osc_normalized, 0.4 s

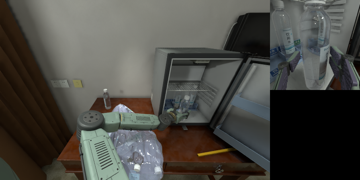R 859 12 136, 92 -36 -17, -37 -93 0, 68. Base. Camera 235 45 587, 76 44 -48, 50 -87 0

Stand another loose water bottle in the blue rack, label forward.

[-0.002, -0.013, -0.007, -0.002, 0.000, 0.423, -0.13, 0.000, 0.000, 0.000]
